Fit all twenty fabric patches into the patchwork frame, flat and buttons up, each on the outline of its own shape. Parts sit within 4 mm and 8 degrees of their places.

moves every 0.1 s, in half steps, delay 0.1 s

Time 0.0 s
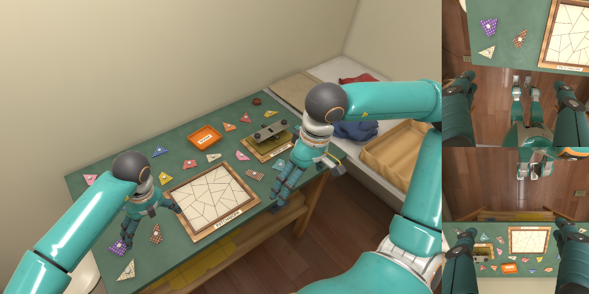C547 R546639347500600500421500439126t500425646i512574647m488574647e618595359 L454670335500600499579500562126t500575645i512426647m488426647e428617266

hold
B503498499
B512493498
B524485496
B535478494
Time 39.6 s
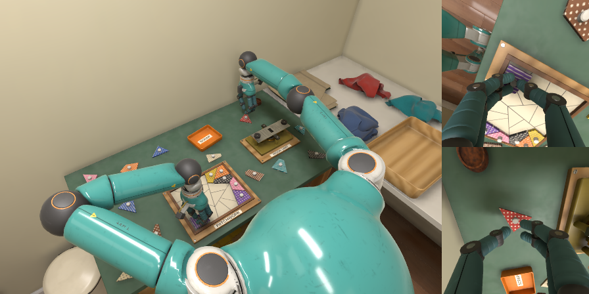C547 R523706498501600495559496420015t500483645i512515646m488516646e564648438 L479711364504600497414506551004t500511644i512491646m488489646e418633323

hold
R502522501 L497500500500498500500i500503499m500503499
R502542501500496500500 L498504499500496500500
R500544503 L500508500
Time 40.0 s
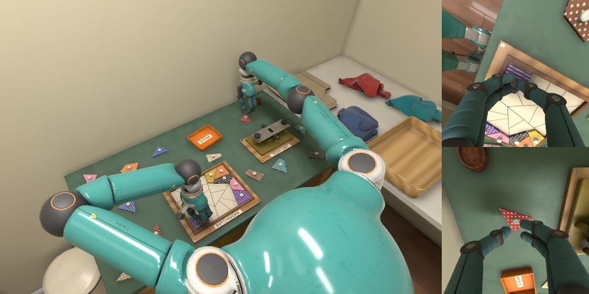C547 R523707498501600496559496420015t500483645i512515646m488516646e564649439 L478711364505600497414506550004t500511644i512491646m488489646e418633323

R499534502t500503500i500497500m500496500 L500508500t500496499
R500522500i500496500 L500508500
R500512500t500504500m500496500 L500508500
Rt500504500i500496500m500497500 L500506497m500504499
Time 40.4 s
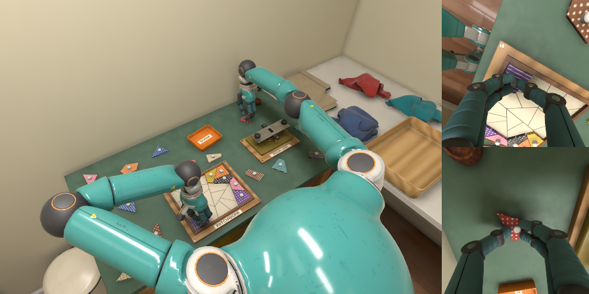C547 R523715498501600496561496421011t500485645i512514646m488513646e563653438 L478713364505600497413506549003t500510644i512491646m488489646e418634323

R500504500t500501499i500499499m500498499 L501504496
Rt500503498i500497498m500496498
R501498498 Lt500497499m500503499
R501466498t500504499i500497499m500496499 L500500500t500499500i500501500m500501500
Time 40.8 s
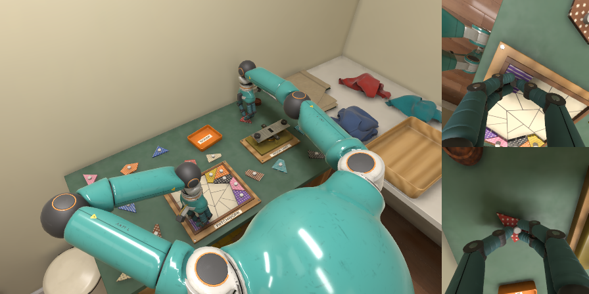C547 R523715498501600496561496421006t500488644i512511646m488512646e562653438 L478714363505600497413505549003t500510644i512491646m488489646e418634323

R500438500 L500498500t500501500i500499500m500499500
R500452500 Lt500502500i500498500m500498500
R500482500 Lt500504500i500496500m500496500
hold
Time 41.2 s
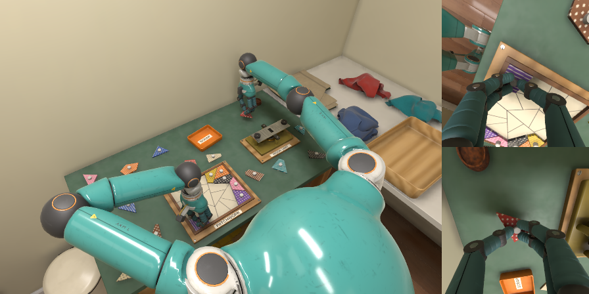C547 R523707498501600496561496421004t500489644i512510645m488511646e564649438 L478713363505600497413505549006t500512645i512490646m488488647e418634323

hold
R494494482 L500488500t500502500i500498500
R485488462 L498478499i500498500
R481482441 L493474497500510500500t500502501
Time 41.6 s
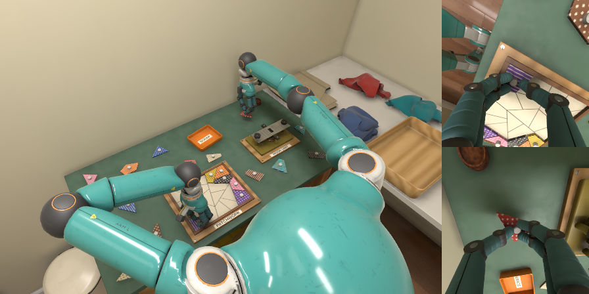C547 R523706498501600496561496421004t500489644i512510645m488511646e566648439 L478713363505600497413506549012t500515645i512487646m488485647e418634323

R475478423500498500500 L485474496500520500500i500498501m500499500
R472474405 L474478494500532500500
R467472391 L464484491500548500500
R467468385 L456488487500558500500
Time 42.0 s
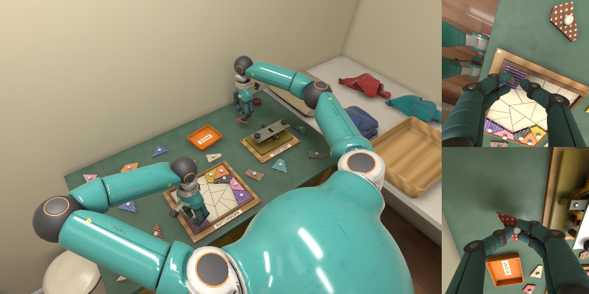C547 R518701480502600496561496421004t500489644i512510645m488511646e580645442 L475707362504600496421506561016t500517646i512484647m488484647e417631318

R468466381 L453490488500562500500e493490458
R469476380498498499500 L452494487499562502500
R472488376 L450496488499564502500
R473504375497498500500e490498500 L452498489500564500500
